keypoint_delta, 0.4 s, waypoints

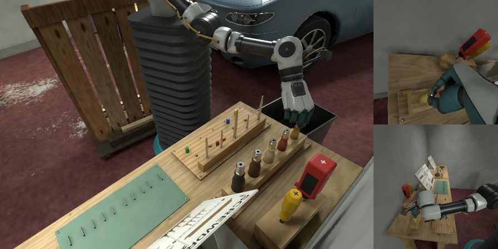R 310 489 502, 12 99 0, 3 0 -100, 3, tips 16 33 125, 16 59 126, 6 45 65, -10 42 58, -22 41 53. Base. Camera 598, -6 68 73, 100 9 0

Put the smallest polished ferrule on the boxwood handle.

R500500500499500508500500490t499493500i499507500m500499502r500500502l500500502 B500500500
